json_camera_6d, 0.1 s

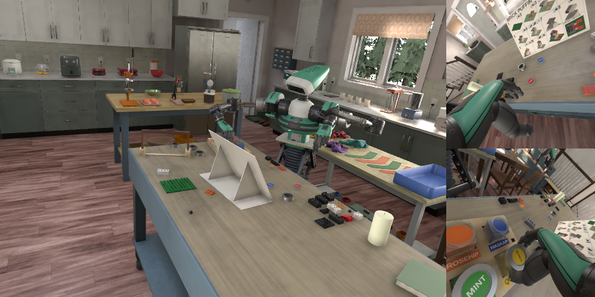R 23 -52 2100, -8 94 34, 79 27 -55, 55, tips 15 12 124, 24 82 125, 6 82 125, -10 40 67, -22 39 60. L 547 -7 1825, -8 93 35, 54 -25 80, 65, tips 15 -7 124, 24 -86 126, 6 -87 125, -10 -41 66, -21 -39 60. Base. Camera 770, 8 -94 -34
{"right": {"position": [0.023, -0.052, 2.100], "rotation": [0.610, -0.223, 0.760, 0.788, 0.269, -0.554], "gripper": 0.055, "thumb": [0.015, 0.012, 0.124], "index": [0.024, 0.082, 0.125], "middle": [0.006, 0.082, 0.125], "ring": [-0.010, 0.040, 0.067], "little": [-0.022, 0.039, 0.060]}, "left": {"position": [0.547, -0.007, 1.825], "rotation": [-0.836, -0.252, 0.487, 0.543, -0.254, 0.800], "gripper": 0.065, "thumb": [0.015, -0.007, 0.124], "index": [0.024, -0.086, 0.126], "middle": [0.006, -0.087, 0.125], "ring": [-0.010, -0.041, 0.066], "little": [-0.021, -0.039, 0.060]}, "base": [0.000, 0.000, 0.000]}

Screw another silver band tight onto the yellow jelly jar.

{"right": {"position": [0.023, -0.053, 2.101], "rotation": [0.637, -0.213, 0.740, 0.766, 0.276, -0.580], "gripper": 0.040, "thumb": [0.015, 0.015, 0.124], "index": [0.024, 0.079, 0.125], "middle": [0.006, 0.079, 0.125], "ring": [-0.010, 0.040, 0.067], "little": [-0.021, 0.039, 0.059]}, "left": {"position": [0.547, -0.007, 1.825], "rotation": [-0.836, -0.253, 0.488, 0.543, -0.254, 0.800], "gripper": 0.065, "thumb": [0.015, -0.006, 0.124], "index": [0.024, -0.086, 0.126], "middle": [0.006, -0.087, 0.125], "ring": [-0.010, -0.041, 0.066], "little": [-0.021, -0.039, 0.059]}, "base": [0.000, 0.000, 0.000]}
